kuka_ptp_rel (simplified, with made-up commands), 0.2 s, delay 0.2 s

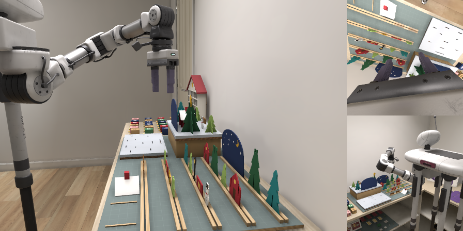R joints -65 112 72 114 62 97 95, 643 14 284, 0 0 -100, -51 86 0, 70. Torso joints 642. Base. Camera 571 -772 334, 13 98 -17, 99 -14 -1

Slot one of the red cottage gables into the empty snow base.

PTP_REL {A1 2.34, A2 -1.93, A3 1.34, A4 -2.79, A5 2.29, A6 1.21, A7 -7.03}
GRIP(24.3)
